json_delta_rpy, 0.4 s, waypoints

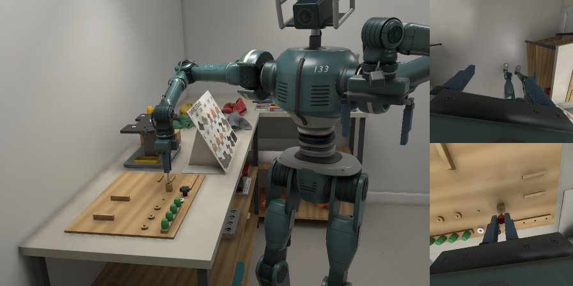R 310 -440 99, 1 -1 -100, -90 -44 0, 15. L 476 325 392, 0 0 -100, 0 -100 0, 110. Base. Camera 1353 554 673, -76 -56 -32, -58 81 -4

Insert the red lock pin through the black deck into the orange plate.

{"right": {"position": {"x": -70.8, "y": -76.6, "z": 94.9}, "rotation": {"roll": 0.0, "pitch": 0.3, "yaw": -0.1}, "grip": 0.00}, "left": {"position": {"x": 0.1, "y": 0.1, "z": -0.2}}, "base": {"forward": 0.1, "left": 0.0, "turn_left": 0.0}}
